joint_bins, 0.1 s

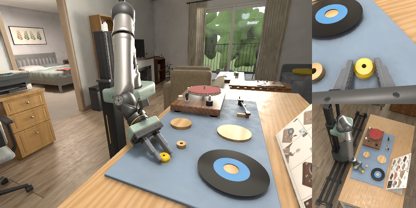R joints 54 51 -4 101 122 38 31, 490 -500 27, 76 -28 -58, -34 -94 0, 36. Torso joints 527. Base. Camera 668 -894 343, -42 84 -33, 90 43 -4

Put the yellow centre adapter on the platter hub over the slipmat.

128 123 129 129 124 126 133 2 128 128 128 128
